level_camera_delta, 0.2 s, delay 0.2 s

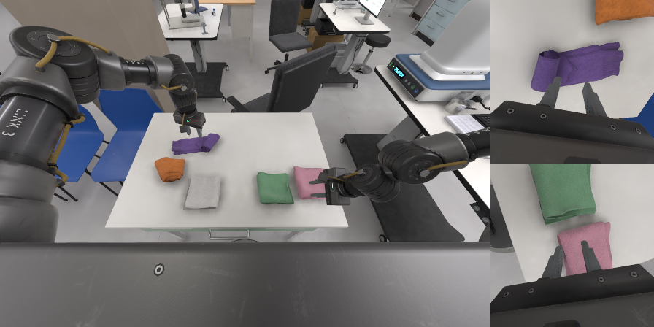R 251 550 239, -31 90 31, 0 -33 94, 34. L -227 547 505, -8 99 9, -97 -10 22, 42. Base. Camera 1433, 0 85 53, 100 0 0

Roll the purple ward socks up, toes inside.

R500500500 L487534499496496481500 B500500500
